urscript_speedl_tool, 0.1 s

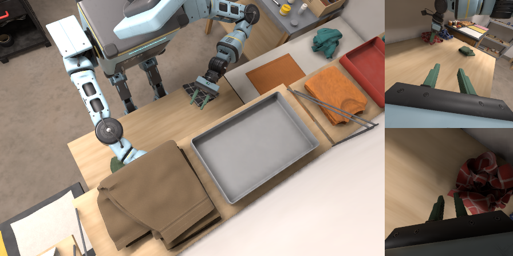R 78 1177 119, 23 97 -7, -22 -2 -98, 24. L 132 1056 518, -44 34 -83, -88 -1 47, 43. Base. Camera 1988, 10 93 35, 99 -10 0

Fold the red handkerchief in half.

speedl(in_tool([-0.012, -0.030, 0.081, -0.06, 0.31, -0.01]), a=5) # right
rq_move(191) # right
speedl(in_tool([0.000, 0.000, 0.000, 0.00, 0.00, 0.00]), a=5) # left
rq_move(156) # left
set_base([0.000, 0.000, 0.00])
